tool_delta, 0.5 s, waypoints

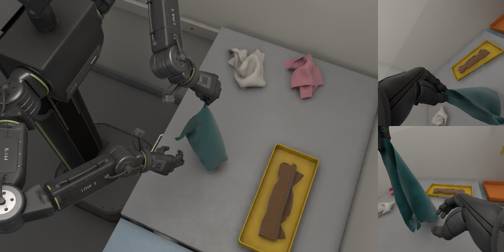R -57 1095 495, 21 70 68, 90 14 -42, 24, tips 13 21 104, 20 58 105, 5 58 105, -8 34 56, -18 33 50. L 45 943 582, 3 98 18, -99 0 16, 0, tips 12 -33 105, 22 -40 105, 4 -39 106, -9 -36 47, -18 -35 43. Base. Camera 2172, -1 88 47, 100 1 0

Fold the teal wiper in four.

R500500500500500500501t500500500i500499500m500499499r500500500l500500500 L500500500500500500501t501488496i497506498m500505497r500500500l500500500 B500500500
